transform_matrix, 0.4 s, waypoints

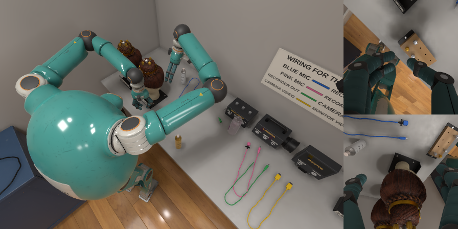R 496 -147 281, -1 20 -98, -100 -6 0, 122, tips 0 -70 145, 12 69 146, -12 70 146. L 296 -54 155, 0 0 -100, 39 -92 0, 20, tips 0 19 145, 12 -18 147, -12 -18 147. Base. Camera -142 -478 948, 48 27 -84, 44 -90 -4
right matrix: 0.060 -0.998 -0.011 0.496 -0.977 -0.061 0.203 -0.147 -0.203 -0.001 -0.979 0.281; gripper: 0.122; thumb: 0.000 -0.070 0.145; index: 0.012 0.069 0.146; middle: -0.012 0.070 0.146
left matrix: 0.920 0.392 0.001 0.296 0.392 -0.920 0.003 -0.054 0.002 -0.003 -1.000 0.155; gripper: 0.020; thumb: 0.000 0.019 0.145; index: 0.012 -0.018 0.147; middle: -0.012 -0.018 0.147
base: 0.000 0.000 0.000

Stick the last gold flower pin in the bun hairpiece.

right matrix: 0.059 -0.998 -0.012 0.496 -0.977 -0.061 0.203 -0.147 -0.204 -0.001 -0.979 0.281; middle: -0.012 0.070 0.147
left matrix: 0.915 0.401 0.040 0.294 0.400 -0.916 0.023 -0.080 0.046 -0.005 -0.999 0.065; thumb: 0.000 0.020 0.146; middle: -0.012 -0.018 0.146
